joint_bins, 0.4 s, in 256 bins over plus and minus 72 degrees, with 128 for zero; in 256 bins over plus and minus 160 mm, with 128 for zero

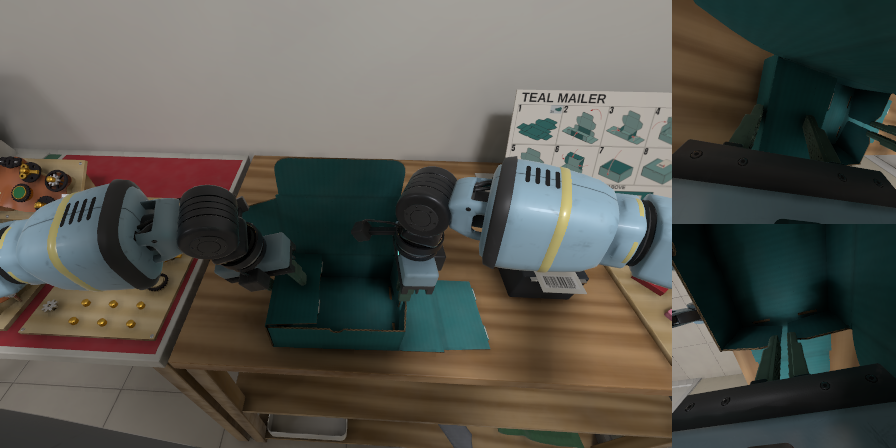R joints 107 20 -99 92 86 -80 -26, 485 -60 877, -2 0 -100, 99 15 -2, 11. L joints 87 49 -78 119 64 -71 79, 464 152 889, 26 -28 -93, 12 -94 31, 54. Torso joints 443. Base. Head 9 46. Camera 170 13 1357, 69 11 -72, 16 -99 0

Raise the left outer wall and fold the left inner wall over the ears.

128 128 128 128 128 128 128 31 131 115 119 127 108 108 139 136 128 128 128 128 128 128
